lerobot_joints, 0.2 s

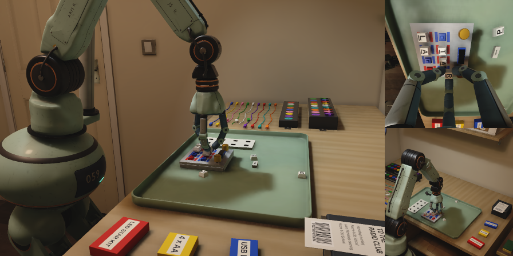R joints -6 19 117 -2 35 37, 407 41 67, 1 0 -100, 87 -50 1, 15, tips 0 -16 147, 14 7 147, -13 8 146. Torso joints 258. Base. Camera 644 -768 352, -32 91 -27, 95 32 -4
{"j1.pos": -5.7, "j2.pos": 18.6, "j3.pos": 117.1, "j4.pos": -1.7, "j5.pos": 35.2, "j6.pos": 37.0, "grip.pos": 11, "thumb_x.pos": 0.0, "thumb_y.pos": -16.0, "thumb_z.pos": 146.7, "index_x.pos": 13.5, "index_y.pos": 7.4, "index_z.pos": 146.8, "middle_x.pos": -13.4, "middle_y.pos": 8.1, "middle_z.pos": 145.8, "t1.pos": 257.7, "forward.pos": 0.0, "left.pos": 0.0, "turn_left.pos": 0.0}

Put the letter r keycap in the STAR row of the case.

{"j1.pos": -4.8, "j2.pos": 17.6, "j3.pos": 119.3, "j4.pos": -1.8, "j5.pos": 34.5, "j6.pos": 36.3, "grip.pos": 0, "thumb_x.pos": 0.0, "thumb_y.pos": -10.2, "thumb_z.pos": 143.6, "index_x.pos": 6.9, "index_y.pos": 2.6, "index_z.pos": 143.4, "middle_x.pos": -8.2, "middle_y.pos": 4.9, "middle_z.pos": 143.4, "t1.pos": 257.7, "forward.pos": -0.1, "left.pos": 0.2, "turn_left.pos": 0.0}
